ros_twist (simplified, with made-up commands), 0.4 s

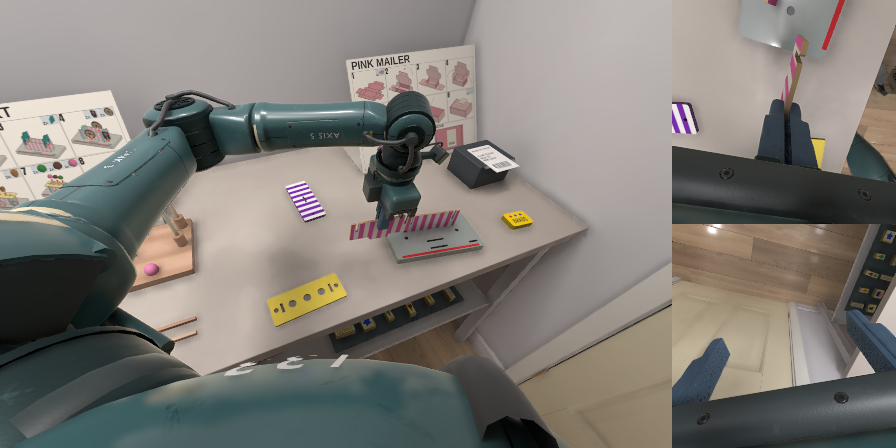R 331 -336 1143, 0 0 -100, 30 95 0, 110. L 467 111 909, 6 7 -100, -78 -62 -9, 3. Base. Head 26 47. Camera 102 34 1284, 62 30 -73, 43 -90 0

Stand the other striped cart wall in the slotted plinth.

right_twist: {linear: {x: 0.000, y: 0.000, z: 0.000}, angular: {x: 0.00, y: 0.00, z: 0.00}}
right_gripper: {position: 0.110}
left_twist: {linear: {x: 0.139, y: -0.195, z: -0.013}, angular: {x: 0.02, y: -0.03, z: -0.06}}
left_gripper: {position: 0.000}
cmd_vel: {linear: {x: 0.000, y: 0.000}, angular: {z: 0.000}}
head: {pan: 0.00, tilt: 0.00}
